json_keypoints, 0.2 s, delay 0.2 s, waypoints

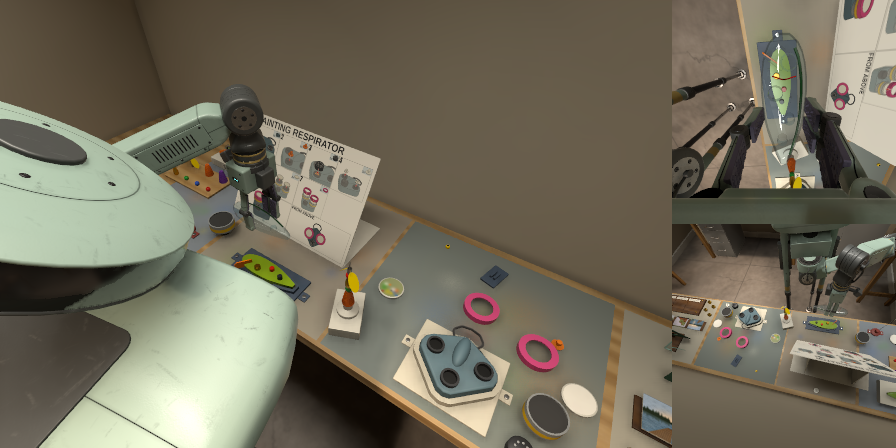R 520 86 1048, 1 1 -100, 96 -28 0, 50. Base. Camera 33 -290 1568, 68 27 -68, 38 -93 1
{"arm": {"points": [519.7, 85.0, 1168.1, 486.9, 95.8, 1048.0, 554.1, 76.1, 1048.3]}, "base": [0.0, 0.0, 0.000]}

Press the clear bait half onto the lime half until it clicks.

{"arm": {"points": [515.7, 88.8, 1074.1, 486.4, 97.8, 954.1, 545.2, 82.0, 954.0]}, "base": [0.3, 0.4, 0.000]}
